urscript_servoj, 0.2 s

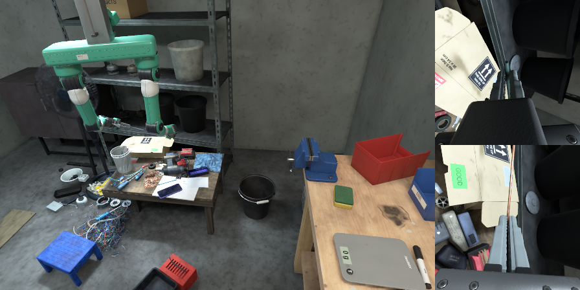R joints 26 -17 80 60 -39 41, 302 -199 224, 73 25 -63, 67 -41 62, 3. L joints 6 6 69 54 -48 18, 429 99 280, 60 -53 -59, 48 -35 80, 6. Torso joints 218. Base. Camera -1442 -389 1262, 83 -9 -56, -14 -99 -5
servoj([0.4554, -0.2974, 1.3943, 1.0552, -0.6797, 0.7172]) # right
rq_move(247) # right
servoj([0.1034, 0.1057, 1.2128, 0.9346, -0.8299, 0.3072]) # left
rq_move(235) # left
set_torso([0.218])
set_base([0.000, 0.000, 0.0000])

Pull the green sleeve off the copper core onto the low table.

servoj([0.4566, -0.2975, 1.3944, 1.0560, -0.6808, 0.7161]) # right
rq_move(255) # right
servoj([0.0954, 0.1014, 1.2125, 0.9211, -0.8326, 0.3296]) # left
rq_move(254) # left
set_base([0.000, 0.000, 0.0001])
